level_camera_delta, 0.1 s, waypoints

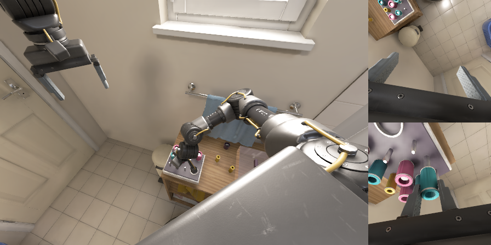R -40 710 332, -27 94 21, -62 0 -79, 30. L -297 240 337, 0 100 0, -88 0 -47, 110. Base. Camera 865, 0 76 65, 100 0 0

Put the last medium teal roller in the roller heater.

R499517500500500500470 L499500500 B500500500
